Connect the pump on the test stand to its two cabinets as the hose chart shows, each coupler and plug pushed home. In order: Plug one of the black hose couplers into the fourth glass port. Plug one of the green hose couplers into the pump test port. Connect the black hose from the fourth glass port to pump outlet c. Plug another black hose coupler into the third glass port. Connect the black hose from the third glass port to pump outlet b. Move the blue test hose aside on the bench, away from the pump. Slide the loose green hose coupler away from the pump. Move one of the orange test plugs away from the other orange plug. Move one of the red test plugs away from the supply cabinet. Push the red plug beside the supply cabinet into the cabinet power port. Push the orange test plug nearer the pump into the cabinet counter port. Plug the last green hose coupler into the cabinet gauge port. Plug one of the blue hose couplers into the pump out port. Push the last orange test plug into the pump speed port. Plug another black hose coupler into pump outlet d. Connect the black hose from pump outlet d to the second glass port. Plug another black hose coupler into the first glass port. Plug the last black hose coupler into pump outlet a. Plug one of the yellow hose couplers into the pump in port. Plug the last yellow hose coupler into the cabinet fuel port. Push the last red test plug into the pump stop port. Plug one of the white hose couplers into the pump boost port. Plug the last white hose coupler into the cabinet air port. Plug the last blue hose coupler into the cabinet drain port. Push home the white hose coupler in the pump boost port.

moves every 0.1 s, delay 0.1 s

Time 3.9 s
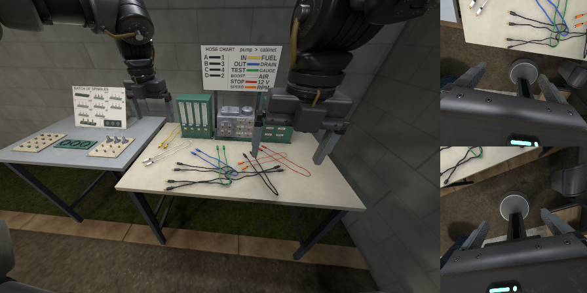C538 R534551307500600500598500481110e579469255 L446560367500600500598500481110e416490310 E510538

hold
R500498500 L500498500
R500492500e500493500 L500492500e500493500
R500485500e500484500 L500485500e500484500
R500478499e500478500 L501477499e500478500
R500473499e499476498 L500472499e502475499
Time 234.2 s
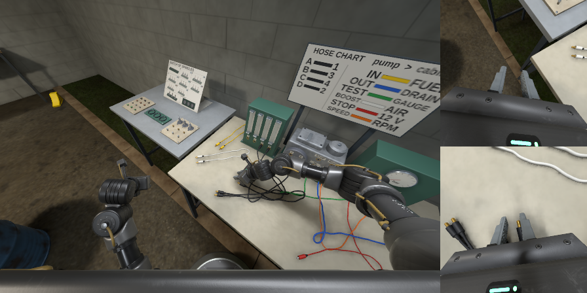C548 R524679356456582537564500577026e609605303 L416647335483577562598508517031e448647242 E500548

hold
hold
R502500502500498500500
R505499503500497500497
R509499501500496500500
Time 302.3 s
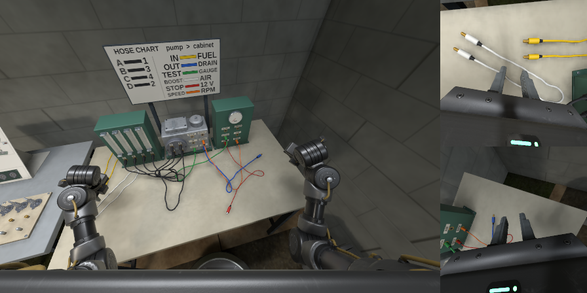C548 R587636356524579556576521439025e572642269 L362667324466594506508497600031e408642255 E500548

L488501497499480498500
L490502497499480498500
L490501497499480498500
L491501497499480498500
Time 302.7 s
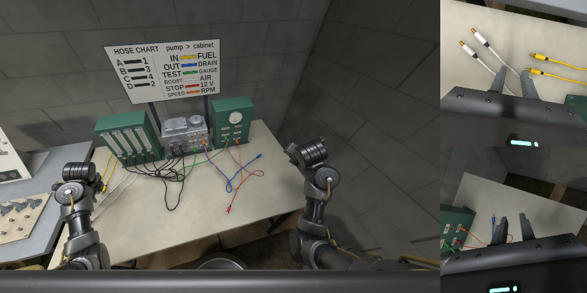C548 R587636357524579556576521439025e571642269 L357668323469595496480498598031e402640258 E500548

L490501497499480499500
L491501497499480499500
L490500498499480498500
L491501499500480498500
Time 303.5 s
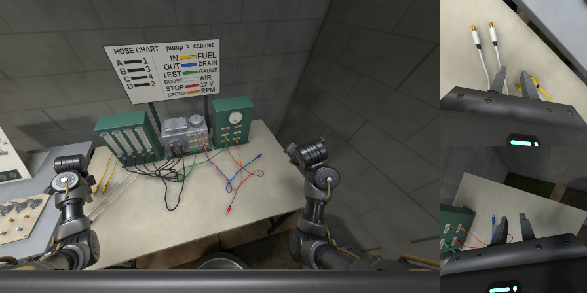C548 R587636357524579556576521439025e571642269 L349668323480596479430502572031e394633267 E500548

L493499516498480503500
L493499517498480503500
L493499517498481502500
L493499517498481502500
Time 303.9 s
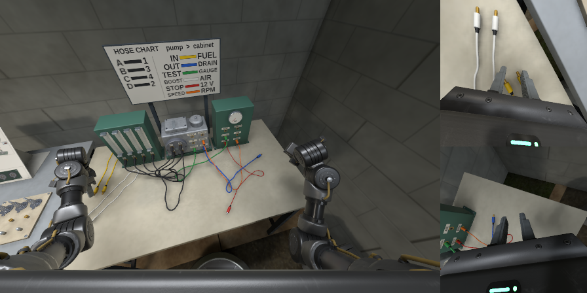C548 R587636356524579556576521439025e572642269 L346668329485594471413501549031e389627276 E500548

L494499516498482501500
L495499514498484501500
L496499510499489501500
L497499506499493501500
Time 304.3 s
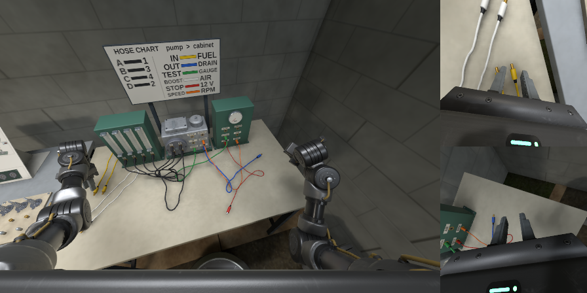C548 R587636356524579556576521439025e572642269 L343668335491593464403501526031e387618287 E500548

L499499503
L500499502500498500500
hold
L500500500
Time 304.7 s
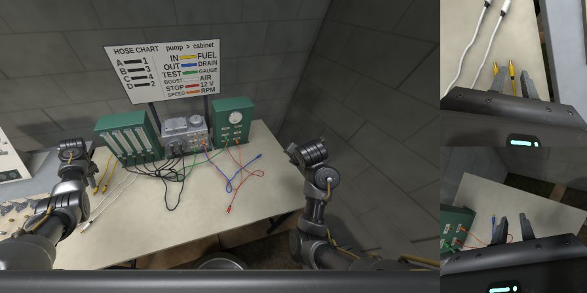C548 R587636357524579556576521439025e572642269 L343668337493593463402500519031e386614290 E500548

hold
hold
L500504500
L501510500
L501516501
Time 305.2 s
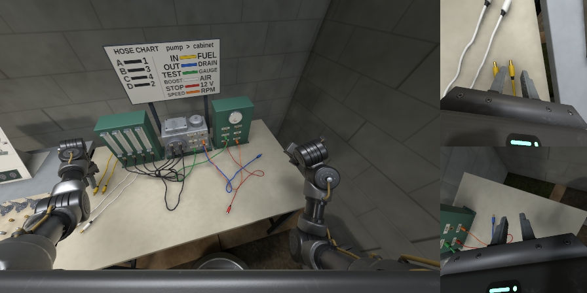C548 R587636357524579556576521439025e572642269 L342669337493593463402500519031e386614290 E500548

L501520501
L501519501
L501516500
L500511500
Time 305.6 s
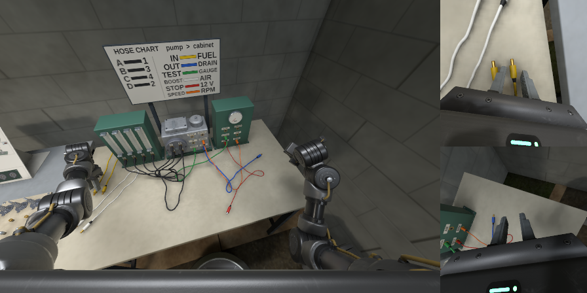C548 R587636356524579556576521439025e572642269 L343676337493593463402501519031e387613292 E500548

L500507500
L500503501
hold
hold
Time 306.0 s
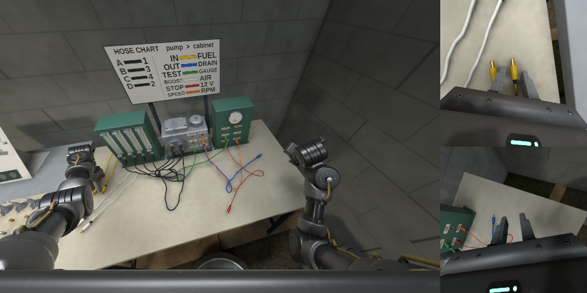C548 R587636357524579556576521439025e571642269 L343679337493593463402500519031e388613293 E500548

hold
L500500500500500500469
hold
hold
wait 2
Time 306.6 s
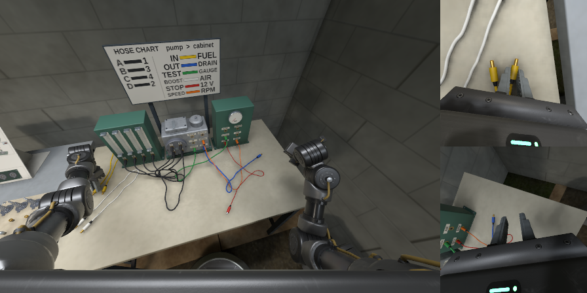C548 R587636357524579556576521439025e572642269 L343679337493593463402500519014e388613294 E500548

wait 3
L500496500
L500492501
L500485502501501500500
L501480502501503500500
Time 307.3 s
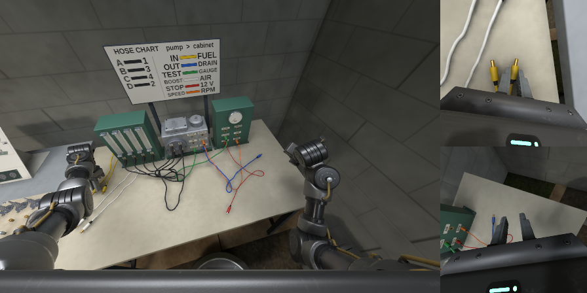C548 R587636356524579556576521439025e572642269 L343678338493593463402500519013e388613293 E500548

L501480499501506501500
L500484495501510501500
L499491491502514500500
L499496488502517500500
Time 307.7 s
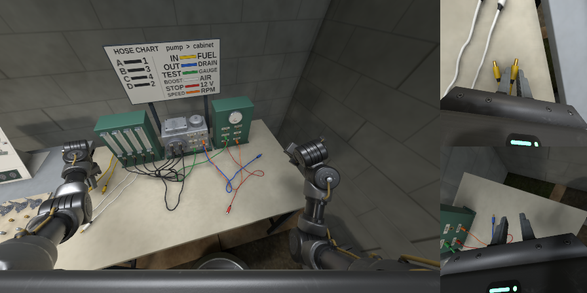C548 R587636356524579556576521439025e571642269 L343670337489593465404499527013e387617288 E500548

L500500486503518500500
L499500486503519500500
L499501486503520499500
L500501487503520499500
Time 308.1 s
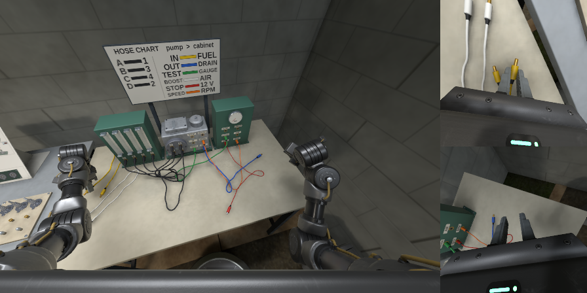C548 R587636357524579556576521439025e572642269 L343669332482595473413497549013e388624278 E500548

L501501487503519499500
L501500487503519500500e512515480
L504498489502519500500e513514482
L509497491501519501500e513513483
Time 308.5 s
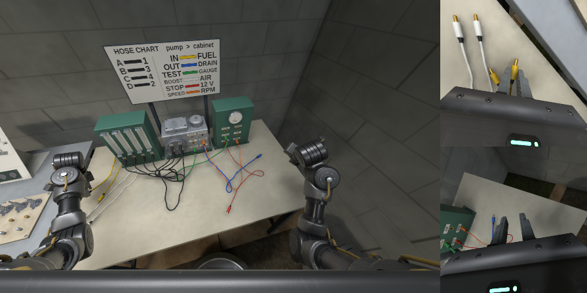C548 R587636357524579556576521439025e572642269 L343670327477596483430496571013e391631269 E500548

L515495496500519503500e512512484
L520493499500519504500
L524491502500519505500
L525490503500519505500
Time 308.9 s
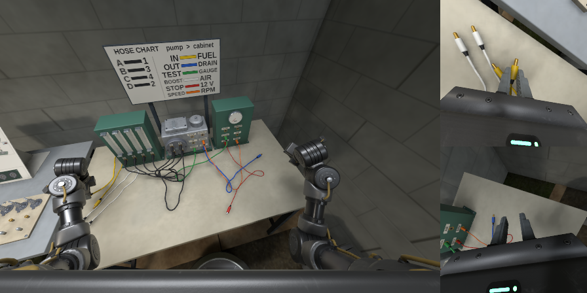C548 R587636357524579556576521439025e572642269 L348668325470595491451492587013e396636262 E500548

L526490504500519505500
L526490504501519505500
L526491504501519505500
L526491504501519505500
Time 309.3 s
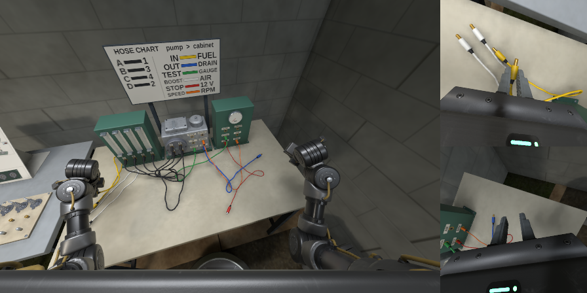C548 R587636357524579556576521439025e572642269 L358664326461592501477489597013e400639256 E500548

L525490505502518505500
L526490505502518505500
L526490505503518505500
L527491505503519504500
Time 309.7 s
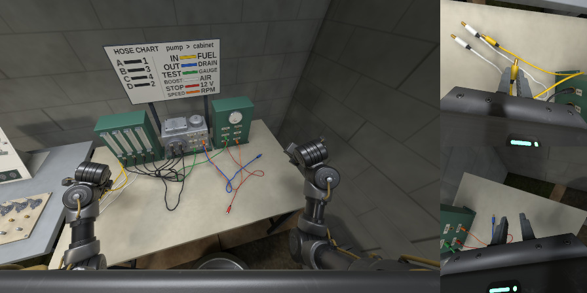C548 R587636357524579556576521439025e572642269 L369660328456589514503486599013e404642251 E500548

L529490506503519504500
L531490509503518504500e513505495
L535489514502518504500
L540489519501518503500
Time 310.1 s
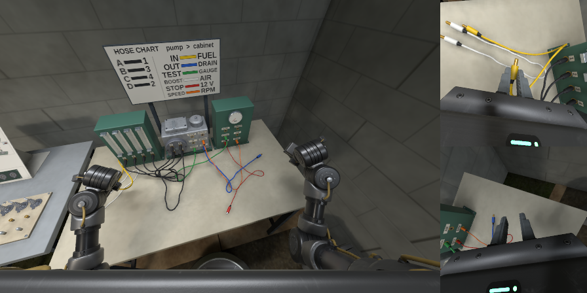C548 R587636357524579556576521439025e572642269 L380656330456585529529483594013e408643246 E500548

L544488524500518503500
L548488528499518503500
L550487530499517503500
L550487530499517503500
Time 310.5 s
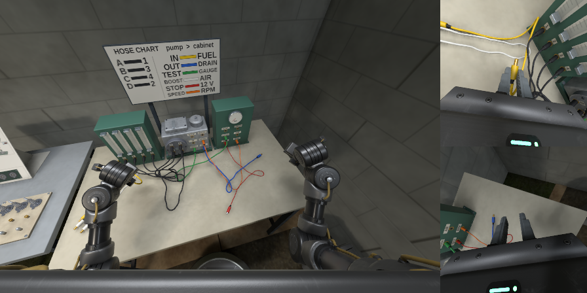C548 R587636357524579556576521439025e572642269 L398651339461583540553485584013e412644252 E500548

L551487531500518503500
L551487531500518502500
L550487530500518502500e523495530
L550487530500517503500e524493530
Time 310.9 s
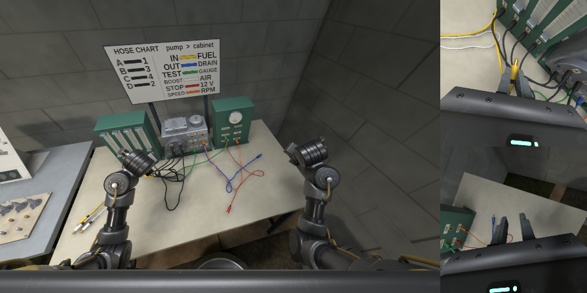C548 R587636356524579556576521439025e572642269 L418646351467581548572488569013e417642264 E500548

L551487530500518503500e522491530
L551488530500518503500e520490530
L550490529500517502500e520489528
L548494528499516502500e520488528
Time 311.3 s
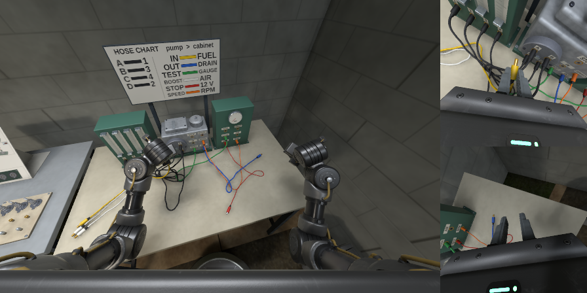C548 R587636356524579556576521439025e571642269 L438641363476580555587492549013e426639277 E500548

L544502527497514501500
L540512525494511500500
L534522522490508498500
L529529520488506498500
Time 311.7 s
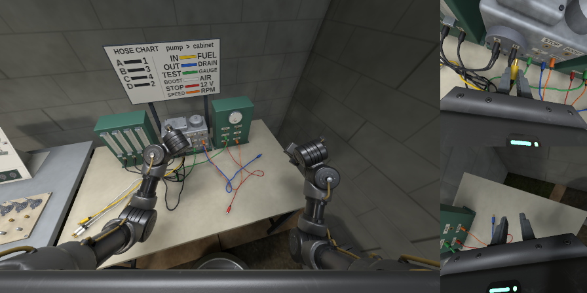C548 R587636357524579556576521439025e571642269 L456641374485582555595496532013e433634288 E500548

L525530517488504498500
L521526515490503499500
L516518511492502499500
L510511506495501499500
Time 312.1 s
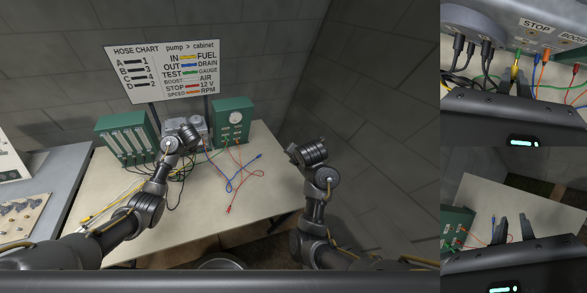C548 R587636356524579556576521439025e572642269 L467653381489590541597500526013e440628296 E500548

L505505503
L502502501
hold
hold
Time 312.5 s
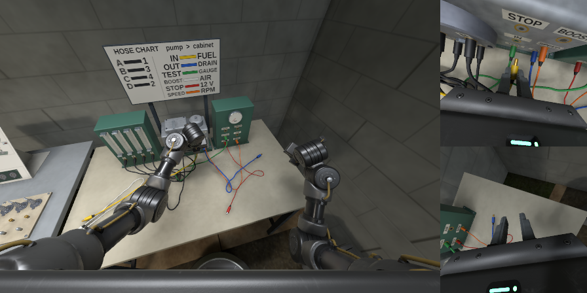C548 R587636357524579556576521439025e571642269 L469656383490592537597500525013e441625299 E500548

hold
L498500503
L496500506
L494499510
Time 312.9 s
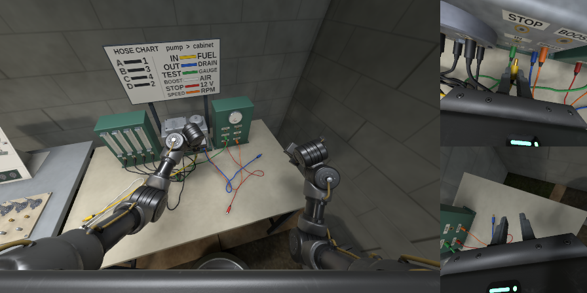C548 R587636357524579556576521439025e571642269 L469656384490592537597500525013e441625299 E500548

L493500512499500500500
L493499513
L493499512
L495499510
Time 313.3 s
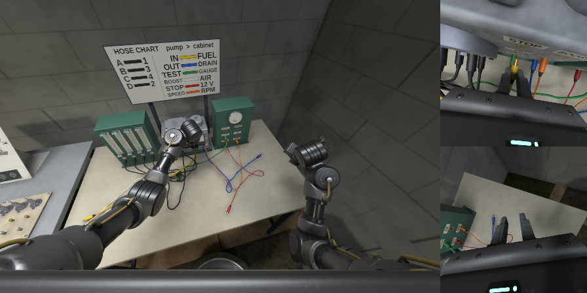C548 R587636356524579556576521439025e571642269 L466656388490593536597501525013e440622302 E500548

L497499509
L498500507
L499500505
L499500503
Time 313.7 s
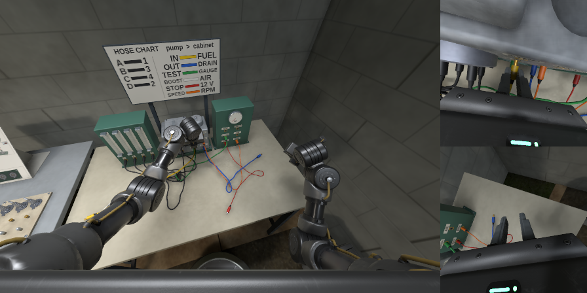C548 R587636357524579556576521439025e571642269 L465656392490593536597501525013e439619305 E500548

hold
hold
L499500505502500500500
L498501508503500500500
L496501513503500500500
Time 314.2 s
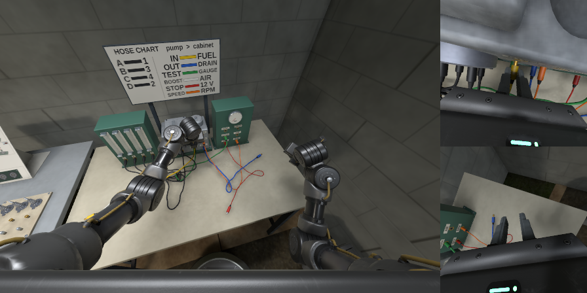C548 R587636357524579557576521439025e571642269 L465656393490592537597500525013e439619306 E500548

L496500516503500500500
L496500515
hold
L499500506501500500500
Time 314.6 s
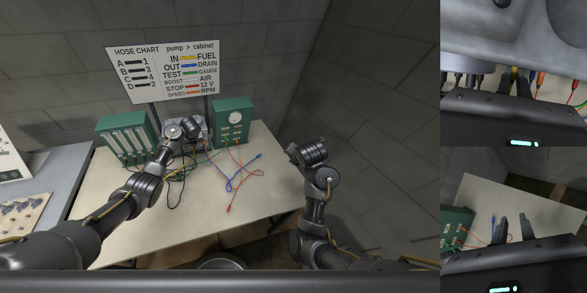C548 R587636357524579557576521439025e571642270 L464656396490592538597501525013e437617309 E500548

L500500501500500499500
L501500498500500499500
L501500496
L501500496500500500500
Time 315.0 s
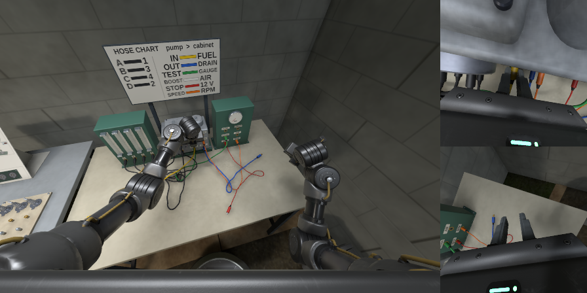C548 R587636356524579556576521439025e572642268 L465656394491592537597500525013e438618306 E500548

hold
hold
L501500498499500500512
L501499499
L502493495
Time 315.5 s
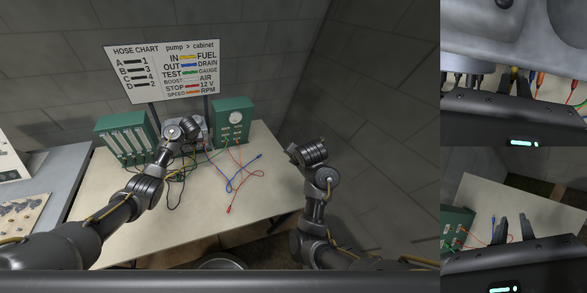C548 R587636356524579556576521439025e572642269 L464656394491592537597500525013e438618306 E500548

L503484489
L506474482
L506469477
L506471478
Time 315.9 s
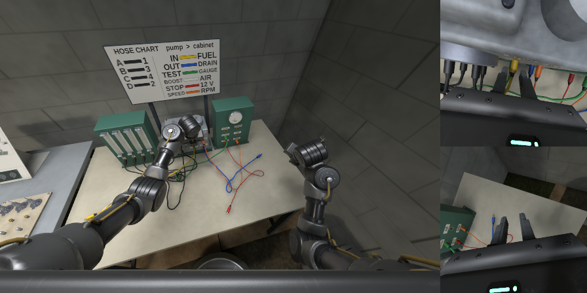C548 R587636356524579556576521439025e572642269 L466650390491592537597500525025e442620304 E500548

L503478483
L501488491
hold
hold
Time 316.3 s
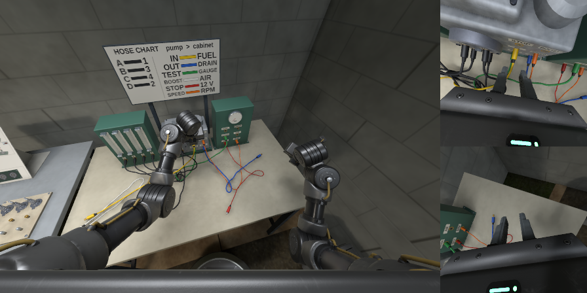C548 R587636357524579556576521439025e571642269 L467641384491592537597499525025e448623301 E500548

hold
hold
hold
hold
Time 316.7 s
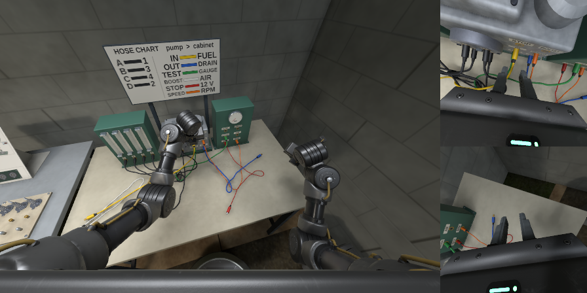C548 R587636356524579556576521439025e571642269 L467641383491593537597500525025e448623301 E500548

L501500500
hold
L501499500
hold
hold
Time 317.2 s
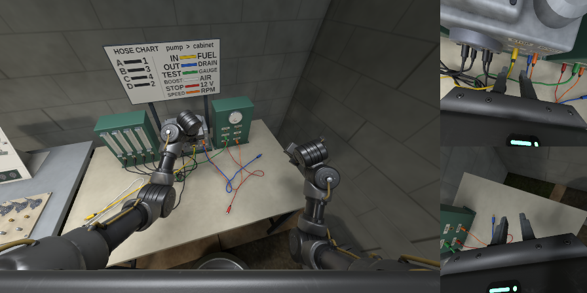C548 R587636356524579556576521439025e571642269 L467641383491593537597500525025e448623301 E500548

hold
L496501495
L490502490501500501500e501508491
L481503481503501502500
L473503474505501503503
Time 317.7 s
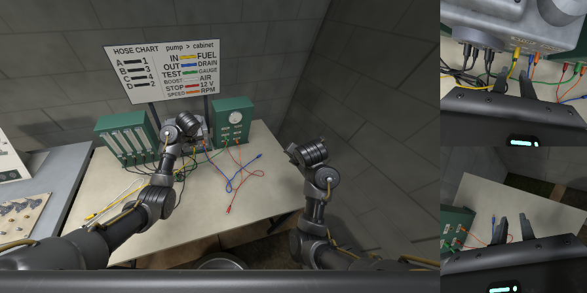C548 R587636356524579556576521439025e571642269 L466641382490592537597500525025e449624299 E500548

L464505466506501503500
L459505462506502503500
L457506460506502504500
L458506460506502504500
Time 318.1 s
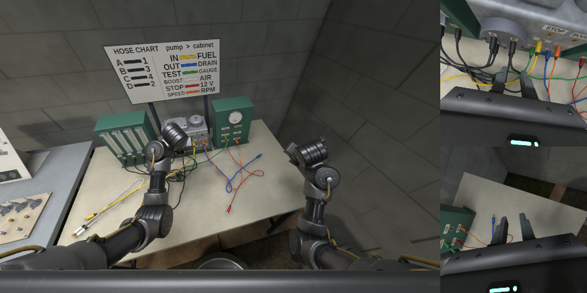C548 R587636357524579556576521439025e571642269 L453642369488589544597502522028e446634285 E500548

L458506460506502504500e497520453
L457506459506502504503e500518452
L457505459507502504500e502515451
L460505462506502504500e502512453
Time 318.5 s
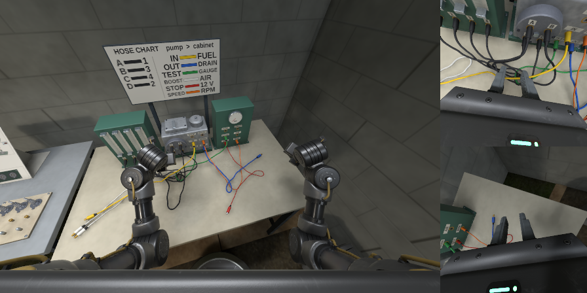C548 R587636357524579556576521439025e571642269 L435645353486584553598504520031e445643266 E500548

L474503475504501502500e493508466
L490501491502500501500e480505480
Le470504489
L499501501e468502492
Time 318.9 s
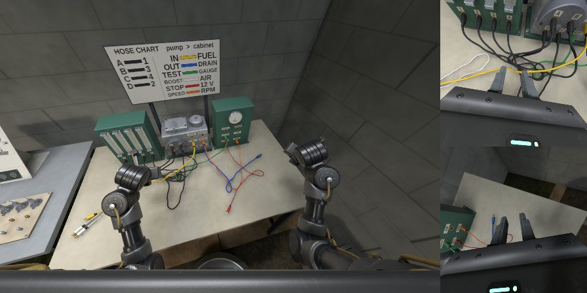C548 R587636357524579557576521439025e571642269 L425646343484580558598506518031e443647253 E500548

L491502491501500501500e474503481
L480502480503501501500e492503468
L478502477504502501500e508503467
L483502482503501501500e514501476
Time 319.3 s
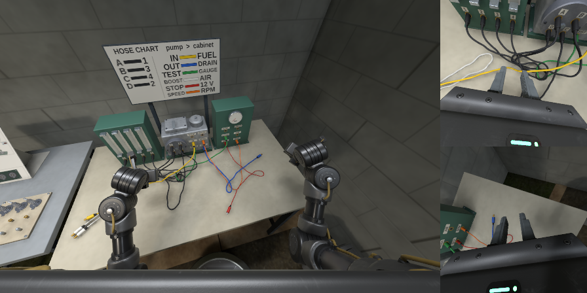C548 R587636356524579556576521439025e572642269 L421647340484579559598507518031e434648245 E500548

L491501491e508500488
L495500497501500501500e502500495
Le499500498
hold
